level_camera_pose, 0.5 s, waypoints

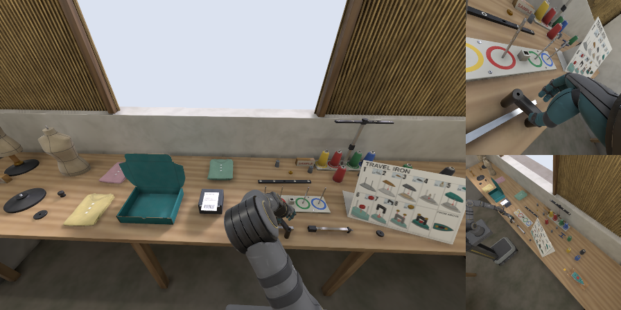R 232 705 468, 0 100 0, 90 0 43, 34, tips 12 16 104, 17 63 105, 3 63 105. Base. Camera 1575, 0 59 81, 100 0 0
R558676367500600500590500543034t500500500i500500500m500500500 B500500500

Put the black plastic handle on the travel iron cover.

R559684367500600500591500542034m500499501
